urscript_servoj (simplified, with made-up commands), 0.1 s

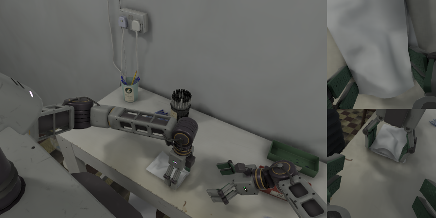R joints 85 58 -104 95 -38 61 -87, 523 -152 68, -22 76 -61, 97 23 -6, 112. L joints 62 21 -75 98 -114 98 -15, 492 -17 13, -3 0 -100, 100 6 -3, 90. Torso joints 312. Camera 30 -288 770, 61 47 -63, 63 -77 4
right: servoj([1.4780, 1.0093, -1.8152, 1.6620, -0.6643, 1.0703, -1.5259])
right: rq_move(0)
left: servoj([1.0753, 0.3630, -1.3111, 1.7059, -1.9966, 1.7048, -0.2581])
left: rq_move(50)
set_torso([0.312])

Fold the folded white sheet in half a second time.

left: servoj([1.0769, 0.3612, -1.3104, 1.7046, -1.9951, 1.7070, -0.2574])
left: rq_move(56)
